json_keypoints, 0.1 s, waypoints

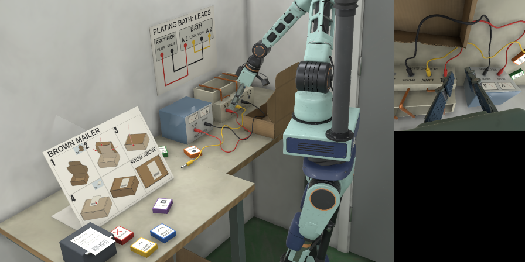R 422 -284 115, 46 2 -89, -7 100 -1, 35. Base. Camera -263 1684 993, 37 -82 -43, -93 -37 -8
{"arm": {"points": [366.7, -285.7, 221.8, 423.5, -310.8, 115.5, 419.9, -256.3, 114.7]}, "base": [0.0, 0.0, 0.000]}

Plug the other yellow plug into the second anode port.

{"arm": {"points": [376.5, -238.1, 213.8, 436.2, -253.4, 107.3, 423.7, -200.3, 106.6]}, "base": [-0.3, 0.3, 0.000]}
